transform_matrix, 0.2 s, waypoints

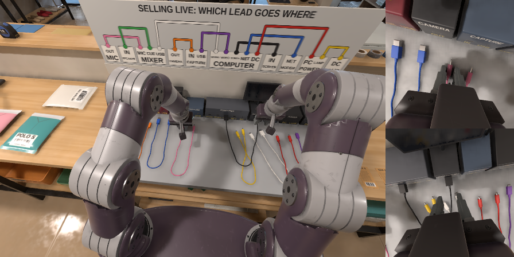R 535 -235 76, 34 1 -94, 3 -100 0, 34. L 519 110 16, 34 2 -94, 4 -100 0, 20. Base. Camera 17 8 649, 61 7 -79, 11 -99 0
right matrix: 0.940 0.025 0.341 0.535 0.022 -1.000 0.013 -0.235 0.341 -0.005 -0.940 0.076; gripper: 0.034
left matrix: 0.940 0.043 0.340 0.519 0.040 -0.999 0.015 0.110 0.340 -0.001 -0.940 0.016; gripper: 0.020
base: 0.000 0.000 0.000

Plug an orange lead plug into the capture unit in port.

left matrix: 0.939 0.035 0.342 0.519 0.033 -0.999 0.012 0.110 0.342 0.000 -0.940 0.016; gripper: 0.000
